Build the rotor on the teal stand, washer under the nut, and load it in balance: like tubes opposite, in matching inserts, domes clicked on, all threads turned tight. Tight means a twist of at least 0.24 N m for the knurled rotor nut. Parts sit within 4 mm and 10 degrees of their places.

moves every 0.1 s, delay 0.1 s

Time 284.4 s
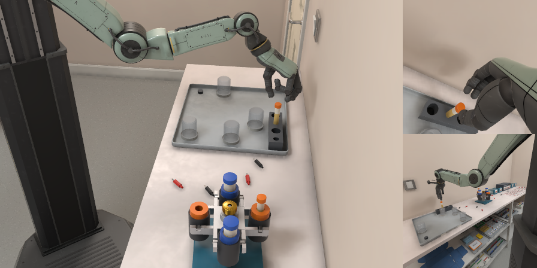C535 R560681557500600500594500467035t519529648i531583650m508583650r487548579e445632552

R499515499
R499516500
R499514500
R500509500
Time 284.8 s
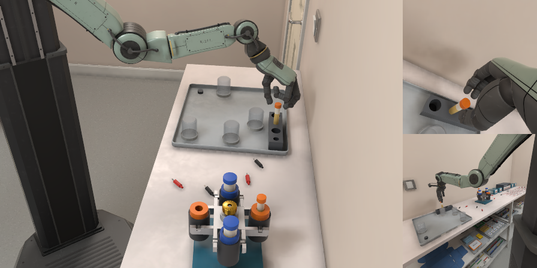C535 R559687557499600500594501467035t519529648i531583650m508583650r487548579e444632552

hold
hold
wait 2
Rt501502500i500498500m500497500
Rt501505500i500496500m500495500
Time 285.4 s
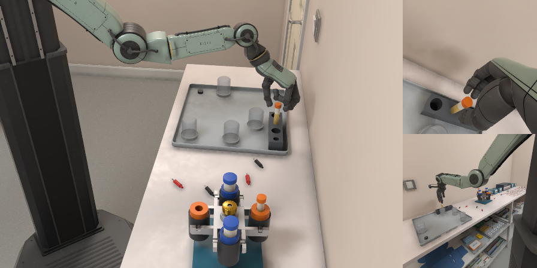C535 R560688557500600500594500467035t519529648i531583650m508583650r487548579e444633552

Ri500496500m500495500
Rt500504500i500495500m500495500
Rt500503500i500495500m500495500
Rt500503500i500495500m500495500
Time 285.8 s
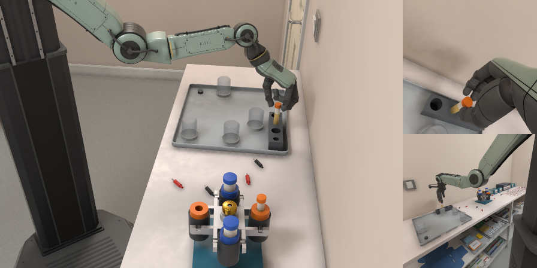C535 R560688557500600500594500467023t520534648i531577650m508576650r487548579e444633552

Rt500503500i500495500m500495500
Rt500504500i500495500m500495500
Rt500504500i500495500m500495500
Rt500501500i500499500m500499500
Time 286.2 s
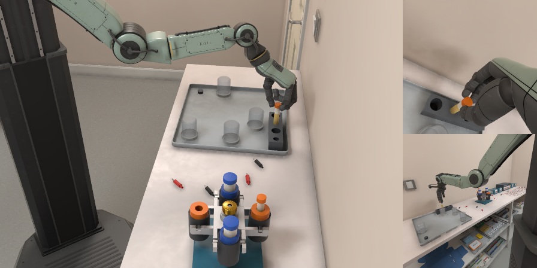C535 R560688557500600500594500467015t520537649i531572650m508571650r487548579e444633552

Rt500506498i499498499m500498498r500500499
Rt501512496i499496498m500496497r500500496
R500497500t501513496i499495498m499494497
R500486500i499494498m499493498r500500496
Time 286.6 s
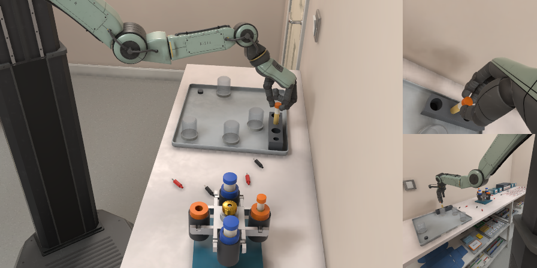C535 R560688557500600500594500467014t520538648i531571650m508571650r487549577e444633552

R499472500i499493498r500500497
R498459498r500500497
R497452494500501500500m500494497r500501497
R493451486500502500500
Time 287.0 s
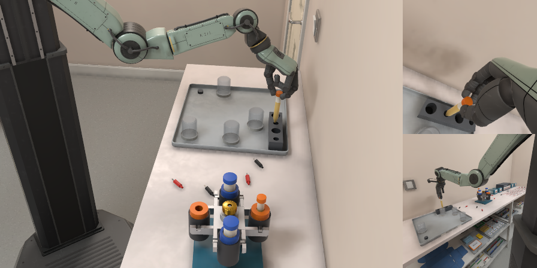C535 R559672556500600500594500466013t520538648i531571650m508569650r487549572e445632552

R489454478500503501500r500501497
R484460469500505501500
R481467462500506501500r500501497
R478474458500507501500
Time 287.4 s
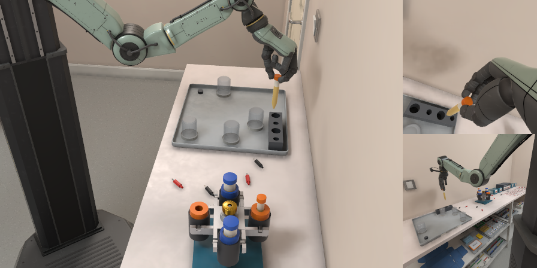C535 R552654544500600500592500460013t520538648i531571650m508569650r487550569e444633547

R477479456500507501500
R476485454500508501500t500512497m500495498r500501499
R475488453500508501500
R475491452499508501500
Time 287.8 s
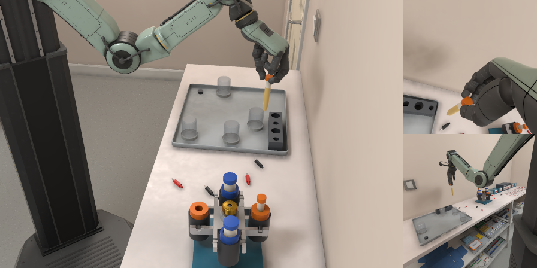C535 R543647527501600501587500451013t520538648i531571650m508569650r487551567e442635542

R475493451499508501500
R475495451500508501500
R475497451500508500500
R475498452499508500500
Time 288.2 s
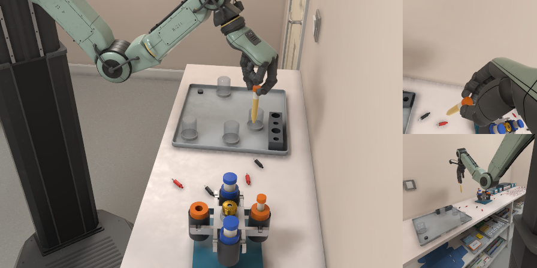C535 R530644503501600500580500440013t520538648i531571650m508570650r487551567e436639532

R475499453499508501500
R475499453500508501500
R475499453500508500500
R475500453499508500500
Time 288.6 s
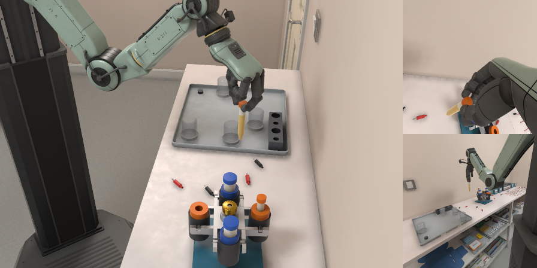C535 R519644483501600500572500431013t520538648i531571650m508570650r487551567e431640524

R475500452499508501500
R475500453500508501500
R475500453500508500500
R475499453499508500500
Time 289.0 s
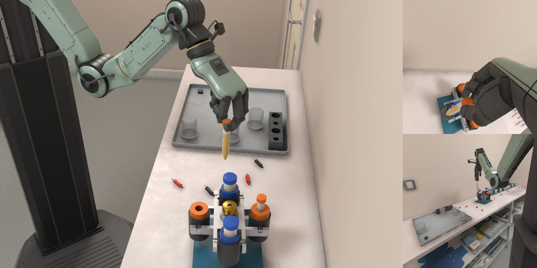C535 R509644464500600501564500424013t520538648i531571650m508570650r487551567e428641517

R475499453499507500500
R476499455500507500500
R478499458500507500500
R483499467499506500500
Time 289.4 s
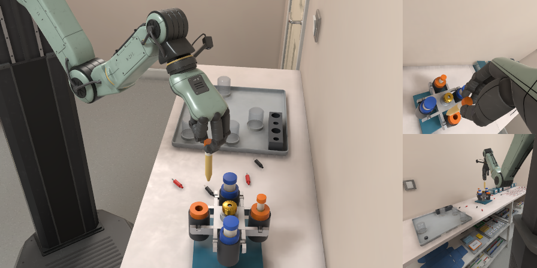C535 R498644444500600501556500417013t520538648i531571650m508570650r487551567e424640509

R489500479499504500500
R495500491
hold
hold
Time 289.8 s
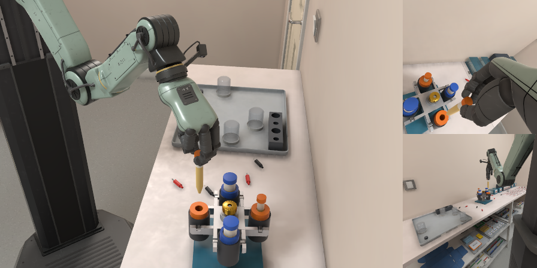C535 R494643436501600500552500414013t520538648i531571650m508570650r487551567e423639504

hold
hold
R499508500499500501500
R499517500
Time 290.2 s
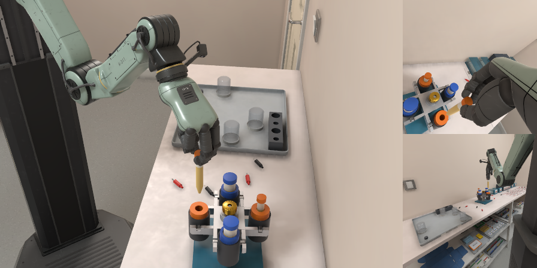C535 R494644436500600500552499414013t520538648i531571650m508570650r487551567e423639504

R499523500499500500500
R500526499
R500526500
R499524500
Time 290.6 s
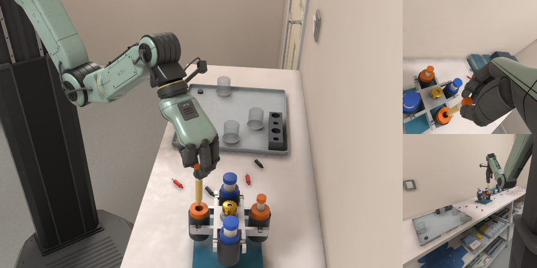C535 R494654436500600499552499414013t520538648i531571650m508570650r487551567e419642508

R499527500
R500532500
R500532500
R500527500
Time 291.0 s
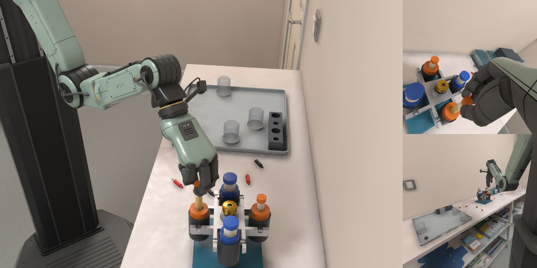C535 R493667436500600499552499414013t520538648i531571650m508570650r487551567e415645511

R499520500
R499515500
R500508500
hold
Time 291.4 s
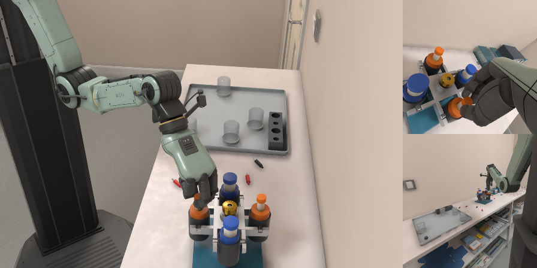C535 R493675436500600499552499414013t520538648i531571650m508570650r487551567e413647513

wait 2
Rt501506499i499497499m500497499
Rt500499500i500499500m500499500
Ri500501500m500501500
Ri500501500
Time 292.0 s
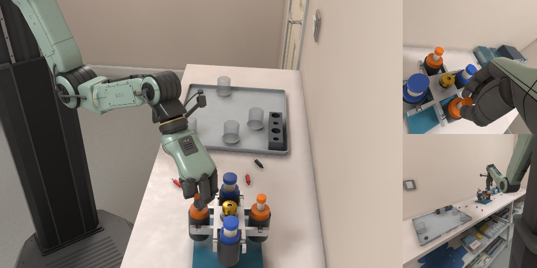C535 R494675436500600498551499414015t520537649i531571650m508570650r487551567e413647513

R500501500t500500499i500502500m500502500
Rt500499500
Rt500495500i500505500m500506500r500500501
Rt500492501i500509500m500511500r500498506
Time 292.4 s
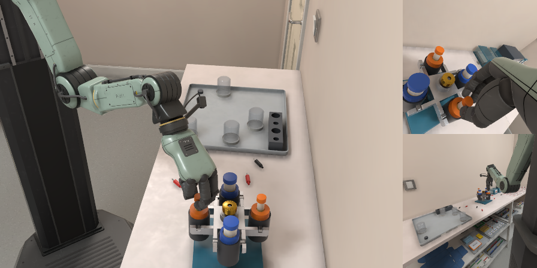C535 R493676436500600499552499414020t519535648i531574650m508573650r487551567e412647513

Rt500490500i500512500m500513500r500497508
Rt500489500i499512500m500512500r500497508
Rt500489500i499511500m500511500r500499506
Rt500489500i500510500m500510500r500500504
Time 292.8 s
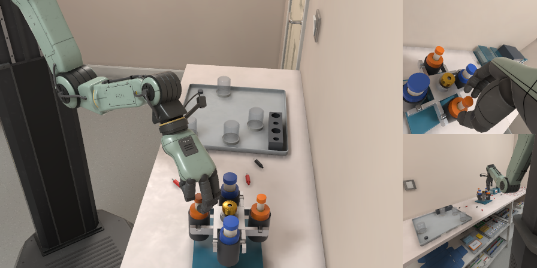C535 R493676436500600499552499414048t519522649i531589650m508589650r487548577e412647513

Rt500492500i500508500m500508500
Rt500496500
Rt500499500r500500501
hold
hold
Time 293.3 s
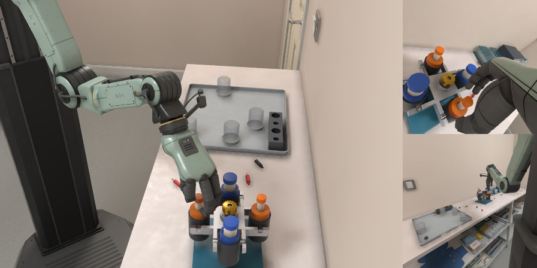C535 R494676436500600499552499414063t519515649i531597650m508597650r487548580e412647513

hold
hold
R500499500
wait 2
R500494501
R500483503
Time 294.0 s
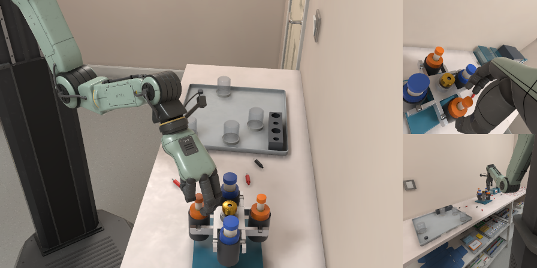C535 R494674436500600499552499414063t519515649i531597650m508597650r487548580e413647513

R503476511500498500500
R506475524500495500500
R509482536500492500500
R511494545501491500500
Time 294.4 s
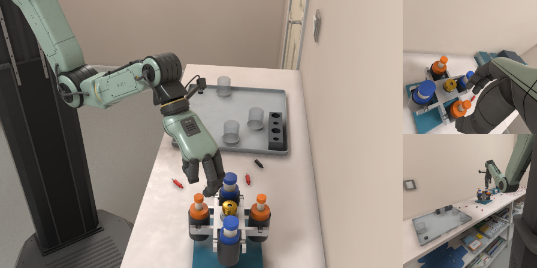C535 R496665446500600498557498418063t519515649i531597650m508597650r487548580e414647516

R512505550501490501500
R511512551501490501500
R511514550501490500500
R512514549501490500500
